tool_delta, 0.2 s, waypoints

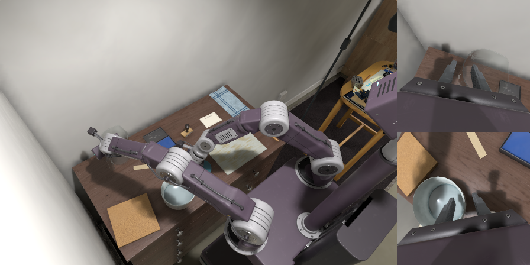R -16 1035 550, -37 92 -7, 7 10 99, 46. L -348 967 640, -38 79 48, 72 -7 69, 40. Camera 1098, 5 79 61, 100 -6 0

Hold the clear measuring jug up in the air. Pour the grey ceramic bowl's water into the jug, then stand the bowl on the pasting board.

R500500514500500500500 L500500516500501500500
